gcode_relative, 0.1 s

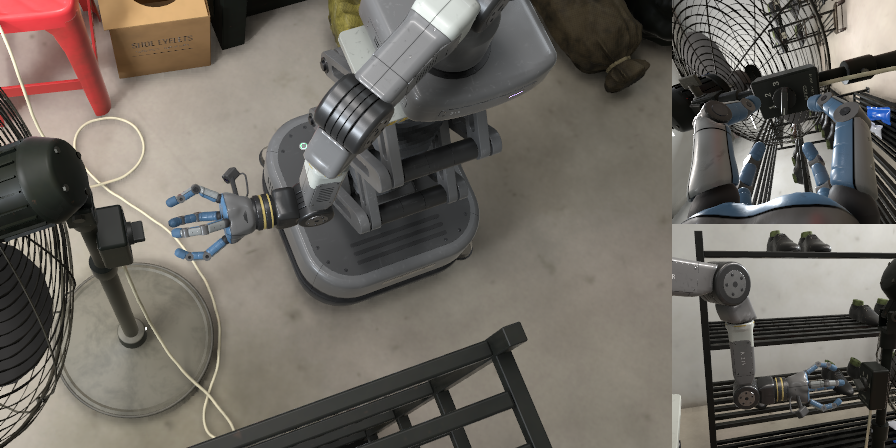R 138 -515 798, -14 -99 1, 85 -13 -51, 70, tips 0 -41 123, 42 0 123, 0 42 123, -42 0 123. Camera 611 -615 2203, -26 23 -94, 37 92 13

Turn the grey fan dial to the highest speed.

G91 G1 X-1.4 Y-2.8 Z0.0 A0.0 B0.0 C0.0 S62.2
M100 (thumb) 0.0 4.0 0.0
M100 (index) -4.0 0.0 0.0
M100 (middle) 0.0 -4.0 0.0
M100 (ring) 4.0 0.0 0.0
